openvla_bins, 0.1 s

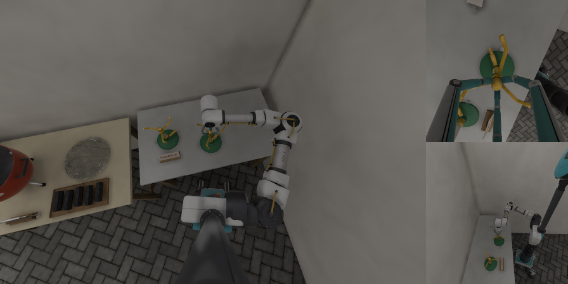R -16 -64 927, 0 36 93, 0 93 -36, 21, tips 0 -17 198, 15 7 199, -15 10 199. Base. Camera 1030, 0 -36 -93

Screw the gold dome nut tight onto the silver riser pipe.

128 128 128 127 141 162 9 128 128 128 128 128 128 128 128 128 128 128 128
